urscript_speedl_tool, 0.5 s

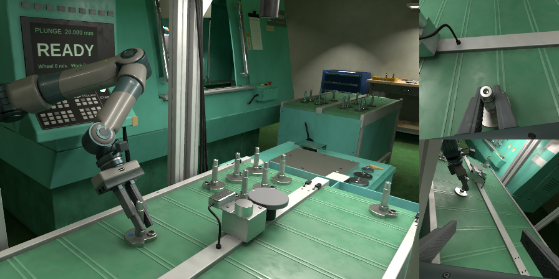R -534 269 544, 89 43 14, 32 -39 -86, 128. L -149 459 780, 53 77 -36, -56 0 -83, 20. Camera 508, 1 28 96, 100 -4 0

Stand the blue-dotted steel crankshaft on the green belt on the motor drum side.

speedl(in_tool([0.000, 0.000, -0.001, 0.00, 0.00, 0.00]), a=5) # right
rq_move(0) # right
speedl(in_tool([-0.001, 0.000, 0.004, 0.00, 0.00, 0.01]), a=5) # left
rq_move(89) # left
